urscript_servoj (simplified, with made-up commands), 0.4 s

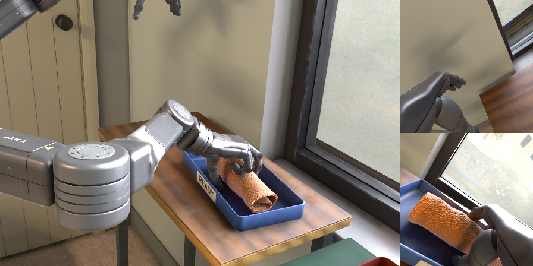R joints 106 57 -102 110 -141 58 -105, 613 -260 34, 31 -2 -95, 95 -6 31, 67, tips 15 6 124, 24 88 126, 7 88 125, -10 40 69, -21 39 60. L joints 128 22 -74 76 -105 103 -124, 568 105 326, 2 1 -100, -99 -13 -2, 96, tips 15 12 123, 21 -106 124, 4 -106 125, -13 -107 122, -28 -104 102. Torso joints 183. Camera 139 -1012 534, 41 81 -41, 90 -43 4
right: servoj([1.8551, 0.9999, -1.7728, 1.9152, -2.4665, 1.0169, -1.8406])
right: rq_move(78)
right: set_thumb([0.015, 0.006, 0.124])
right: set_index([0.024, 0.088, 0.126])
right: set_middle([0.007, 0.088, 0.125])
right: set_ring([-0.010, 0.040, 0.069])
right: set_little([-0.021, 0.039, 0.060])
left: servoj([2.2338, 0.3856, -1.2867, 1.3240, -1.8294, 1.8050, -2.1558])
left: rq_move(0)
left: set_thumb([0.015, 0.012, 0.123])
left: set_index([0.021, -0.106, 0.124])
left: set_middle([0.004, -0.106, 0.125])
left: set_ring([-0.013, -0.107, 0.122])
left: set_little([-0.028, -0.104, 0.102])
set_torso([0.183])

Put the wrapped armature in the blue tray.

right: servoj([1.8989, 1.0128, -1.7524, 1.9392, -2.4088, 1.0521, -1.8770])
right: rq_move(66)
right: set_thumb([0.015, 0.004, 0.124])
right: set_index([0.024, 0.090, 0.125])
right: set_middle([0.006, 0.090, 0.125])
right: set_ring([-0.010, 0.040, 0.067])
